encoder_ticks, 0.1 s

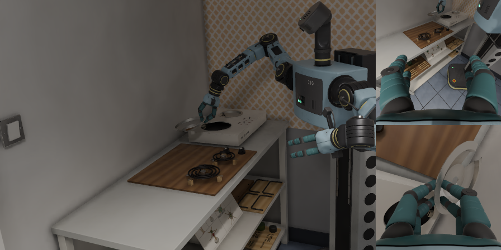R joints 31 118 -51 121 89 -42 34, 398 -500 152, 41 -12 -91, 87 -25 42, 0, tips 19 -6 131, 19 10 132, -19 8 131, -19 -8 130. L joints 0 68 31 82 -46 115 -165, 360 421 303, 5 -90 -43, -100 -5 -2, 112, tips 19 66 131, 19 -66 131, -19 -66 131, -19 66 131. Torso joints 685. Base. Camera 1022 1484 775, -25 -92 -30, -95 29 -9
2402,3393,1468,3421,3056,1565,2437,0,19,-6,131,19,10,132,-19,8,131,-19,-8,130,2043,2821,2404,2978,1520,3361,174,112,19,66,131,19,-66,131,-19,-66,131,-19,66,131,685,0,0,2048

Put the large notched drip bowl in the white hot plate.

2384,3408,1490,3455,2984,1527,2642,0,19,-2,129,19,3,128,-19,3,128,-19,-5,130,2043,2821,2404,2978,1520,3361,174,112,19,66,131,19,-66,131,-19,-66,131,-19,66,131,685,0,0,2048
